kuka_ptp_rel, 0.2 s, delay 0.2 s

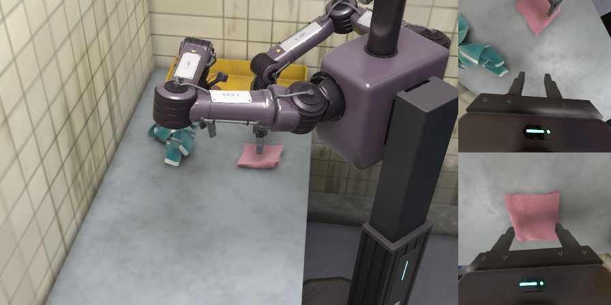R joints 91 -1 -114 85 -66 3 132, 420 60 72, 0 0 -100, 70 -72 0, 86. L joints 113 67 -114 116 -77 13 49, 424 266 213, 0 -17 -99, -100 0 0, 41. Torso joints 795. Base. Camera -740 1019 1266, 63 -45 -64, -58 -81 0

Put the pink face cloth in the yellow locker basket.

R: PTP_REL {A1 -1.97, A2 -0.60, A3 -2.18, A4 -1.71, A5 2.61, A6 -1.10, A7 1.45}
L: PTP_REL {A1 -0.14, A2 0.01, A3 -0.08, A4 0.02, A5 0.17, A6 -0.16, A7 0.00}
SET_torso({t1 1.4})
